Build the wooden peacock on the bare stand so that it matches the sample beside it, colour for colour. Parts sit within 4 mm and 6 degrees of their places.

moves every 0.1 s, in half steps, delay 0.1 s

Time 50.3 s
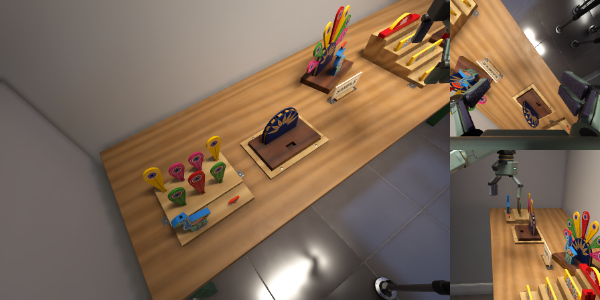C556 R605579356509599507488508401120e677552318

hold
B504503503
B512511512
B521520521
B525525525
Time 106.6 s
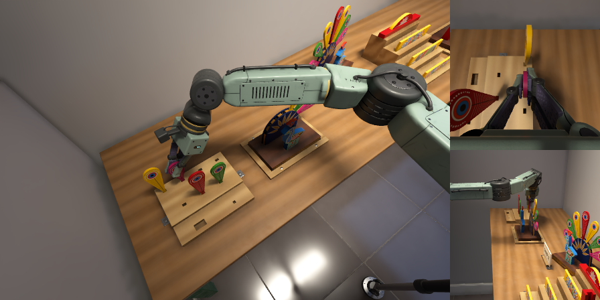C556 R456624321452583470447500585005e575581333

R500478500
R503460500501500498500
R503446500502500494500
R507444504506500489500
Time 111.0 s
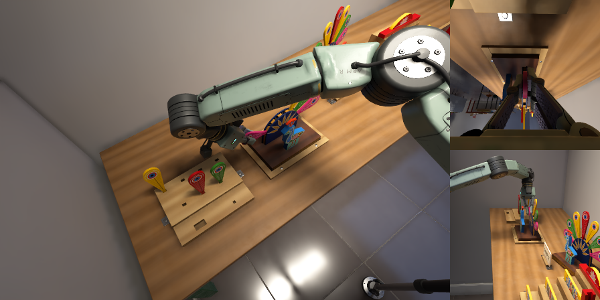C556 R508624343552579533446500584005e564556321

hold
R500500500500500500510
hold
hold
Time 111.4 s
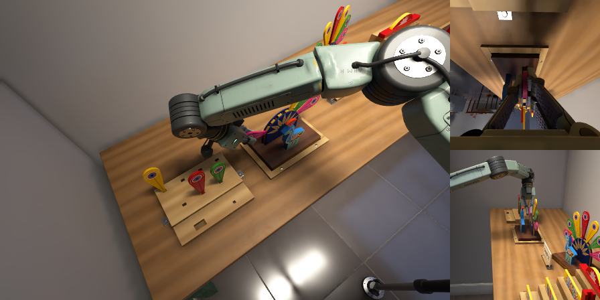C556 R508624343552579533446500584009e564556321

hold
hold
hold
R497496497500500500506
R494488495e492490491
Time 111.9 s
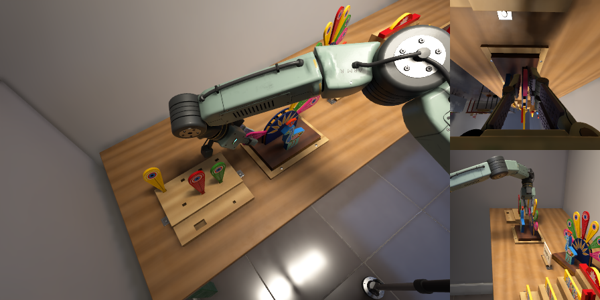C556 R508623343552579533446500584016e564556321

R485476490
R474462484
R470456480497500503512
R473460483494500511500
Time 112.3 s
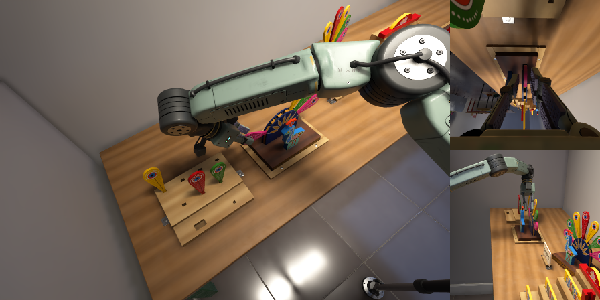C556 R503616340551580533446500584025e561554317

R476468485489500517500
R481476489485500524500
R483482489481500529500e538482516
R483482489480500530500e544484519
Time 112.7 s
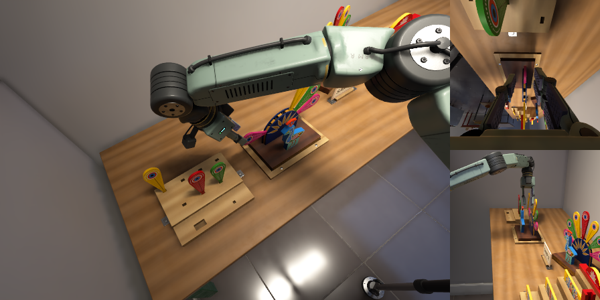C556 R498610337536590523446500584034e566550319

R480484486480500530500e543492520
R480488483479500532500e546498523
R484496482479502532500
R489504478479502532500e555526538
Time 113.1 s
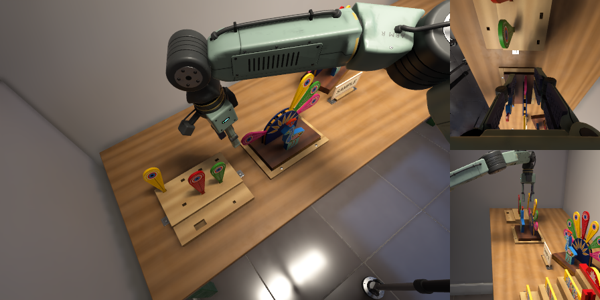C556 R494608334517598511446500584034e573549322

R494512476480500530500e558544543
R498514477479500532500e563542540
R499510476479500532500
R499506473479500532500
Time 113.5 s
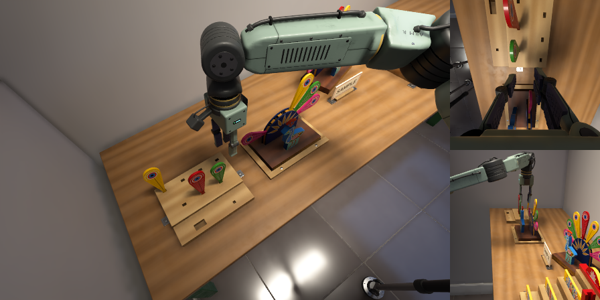C556 R493610328489599493446500584034e590558332

R496506473480500530500
R490506474479500532500e556530518
R485508480480500530500e548532514
R485514487481500529500e537546515
